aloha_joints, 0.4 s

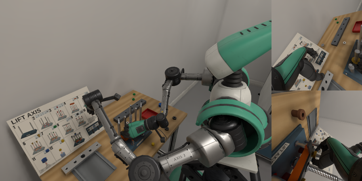R joints 92 3 -109 104 10 -74 32, 484 150 863, 81 -27 -52, 31 95 -1, 15, tips 15 26 124, 15 67 126, 6 45 63, -10 43 55, -22 42 50. L joints 70 47 -43 87 79 -76 -17, 604 218 964, 1 -1 -100, -71 71 -1, 66, tips 16 -6 124, 24 -87 125, 7 -88 125, -10 -40 66, -22 -40 59. Torso joints 213. Base. Camera 160 678 1498, 39 -77 -51, -89 -46 1
[1.230, 0.823, -0.753, 1.519, 1.374, -1.334, -0.290, 0.69, 0.016, -0.006, 0.124, 0.024, -0.087, 0.125, 0.007, -0.088, 0.125, -0.010, -0.040, 0.066, -0.022, -0.040, 0.059, 1.607, 0.054, -1.908, 1.808, 0.168, -1.296, 0.557, 0.16, 0.015, 0.026, 0.124, 0.015, 0.067, 0.126, 0.006, 0.045, 0.063, -0.010, 0.043, 0.055, -0.022, 0.042, 0.050, 0.213, 0.000, 0.000, 0.000]

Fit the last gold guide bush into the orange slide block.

[1.230, 0.823, -0.753, 1.519, 1.373, -1.334, -0.290, 0.69, 0.015, -0.007, 0.125, 0.024, -0.088, 0.125, 0.007, -0.088, 0.125, -0.010, -0.040, 0.065, -0.021, -0.039, 0.058, 1.613, 0.036, -1.886, 1.843, 0.187, -1.349, 0.547, 0.19, 0.015, 0.023, 0.124, 0.015, 0.070, 0.125, 0.006, 0.045, 0.063, -0.010, 0.043, 0.055, -0.022, 0.042, 0.050, 0.213, 0.000, 0.000, 0.000]
